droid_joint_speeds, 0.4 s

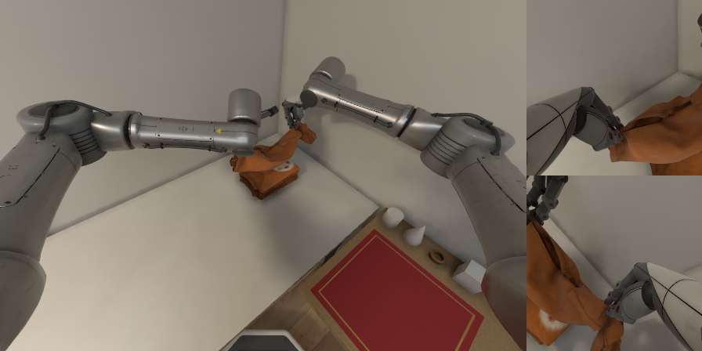R joints 73 41 -62 83 66 -60 9, 802 -115 222, 11 -13 -99, 71 71 -2, 0, tips 17 41 135, 26 55 136, 7 57 136, -11 52 130. L joints 79 40 -79 110 50 -98 124, 675 77 208, 6 -8 -99, -80 -59 0, 0, tips 17 -40 135, 25 -55 136, 7 -57 136, -11 -52 131. Torso joints 722. Base. Head 0 46. Camera 138 0 641, 69 0 -72, 0 -100 0

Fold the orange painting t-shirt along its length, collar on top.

[0.00, 0.01, 0.00, 0.04, -0.02, -0.01, 0.03, 1.00, 0.000, 0.000, 0.000, 0.000, 0.000, 0.000, 0.000, 0.000, 0.000, 0.000, 0.000, 0.000, 0.00, 0.02, 0.01, 0.04, 0.00, -0.01, 0.02, 1.00, 0.000, 0.000, 0.000, 0.000, 0.000, 0.000, 0.000, 0.000, 0.000, 0.000, 0.000, 0.000, 0.000, -0.056, 0.007, 0.197, 0.00, 0.00]
